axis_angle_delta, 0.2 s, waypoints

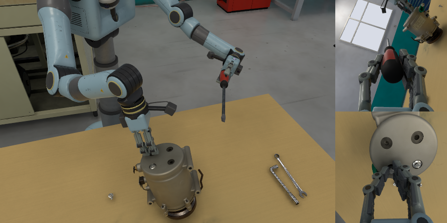R 567 -495 223, 28 2 -96, 41 -91 10, 7. L 638 -83 253, 11 -98 14, -22 -17 -96, 30. Camera 851 -938 824, -35 67 -65, 88 47 1

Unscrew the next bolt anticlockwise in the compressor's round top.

right position: 0.1 0.0 0.1; rotation: -0.28 -0.03 0.96 19.3; gripper: 0.6
left position: 0.0 0.0 0.0; rotation: -0.99 -0.17 0.04 0.2; gripper: 0.1
